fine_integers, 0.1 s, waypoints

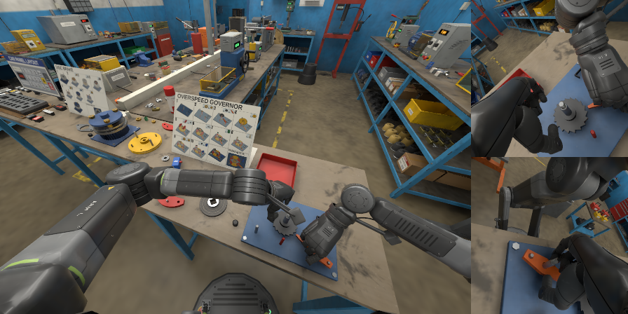R 211 -245 16, 2 2 -100, -65 76 1, 11, tips 17 29 107, 18 64 108, 6 45 63, -10 43 56, -22 42 51. L 301 -145 109, -13 -15 -98, -70 71 -2, 26, tips 16 -19 106, 16 -76 107, 6 -44 74, -10 -40 66, -21 -39 60. Base. Head 0 45. Camera 73 -3 577, 71 0 -71, 0 -100 0
21113,-24482,1599,-10764,29255,260,1085,1727,2865,10677,1800,6437,10807,640,4462,6331,-1005,4301,5588,-2187,4183,5125,30085,-14542,10852,11257,-27433,1325,2633,1600,-1851,10636,1618,-7594,10734,578,-4373,7440,-994,-4033,6596,-2150,-3882,5970,0,0,0,-12,7860

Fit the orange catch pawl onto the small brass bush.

21153,-24345,2113,-10793,29322,277,1405,1727,2565,10677,1800,6637,10807,639,4464,6369,-1023,4255,5609,-2131,4113,5153,30466,-11067,10762,11609,-27587,1084,2677,1605,-1857,10636,1603,-7598,10746,568,-4348,7521,-997,-4039,6596,-2127,-3878,5977,1,-42,2,-50,7858
